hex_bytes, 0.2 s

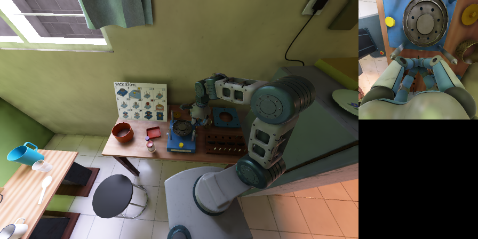R 111 600 439, -1 100 0, 69 1 72, 0, tips 0 -8 157, 10 0 157, 0 11 158, -9 0 158. Base. Head -11 52. Camera 771, 0 79 61, 100 0 0

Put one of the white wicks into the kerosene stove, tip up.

9FD7357787FD8007BAFFF800800800800800800800800800800800800800800800800800
